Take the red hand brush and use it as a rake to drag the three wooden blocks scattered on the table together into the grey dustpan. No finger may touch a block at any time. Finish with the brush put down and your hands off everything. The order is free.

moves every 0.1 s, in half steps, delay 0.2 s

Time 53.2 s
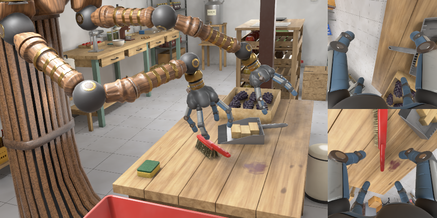C519 R539634596536593503586468460129t500425679i574500679m500574679r426500679e426585535 L626630668557582489432540439195t500609679i610500679m500390679r391501679e495523650

R474480504498502488500 L473480506
R492494502 L490494503
hold
hold
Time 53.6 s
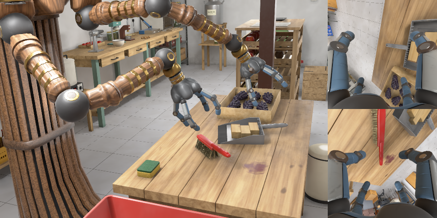C519 R532627596549587500580456459129t500425679i574500679m500574679r426500679e420588531 L618623669557581489431539439195t500609679i610500679m500390679r391501679e491516647

L497498503
hold
hold
L499498502
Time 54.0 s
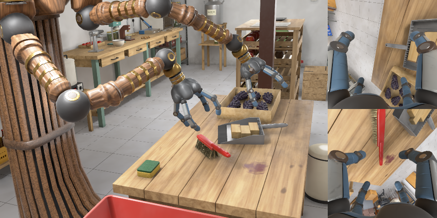C519 R532628596548588500580456459129t500425679i574500679m500574679r426500679e420588531 L619624670556582489431539439195t500609679i610500679m500390679r391501679e491516647

hold
hold
L496498501
hold
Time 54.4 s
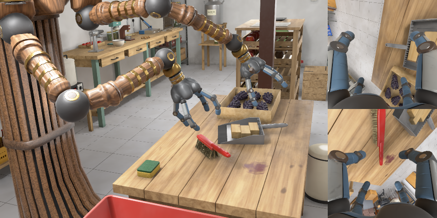C519 R532627596548588500580456459129t500425679i574500679m500574679r426500679e420587531 L619623670556582489431539439195t500609679i610500679m500390679r391501679e492516647

hold
hold
hold
hold
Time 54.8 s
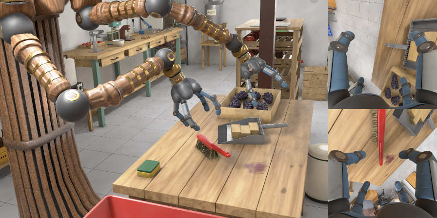C519 R532627596548588500580456459129t500425679i574500679m500574679r426500679e420587531 L619623670556582489431539439195t500609679i610500679m500390679r391501679e491516647

hold
hold
hold
hold
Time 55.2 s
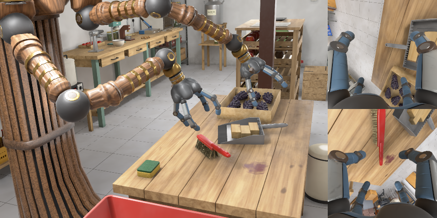C519 R532627596548588500580456459129t500425679i574500679m500574679r426500679e420587531 L619623670556582489431539439195t500609679i610500679m500390679r391501679e491516647

hold
hold
hold
hold
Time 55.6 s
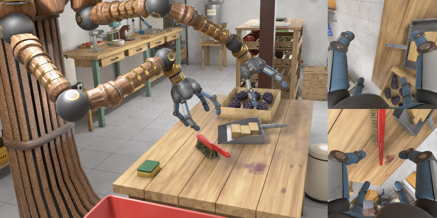C519 R532627596548588500580456459129t500425679i574500679m500574679r426500679e420587531 L619623670556582489431539439195t500609679i610500679m500390679r391501679e491516647

done
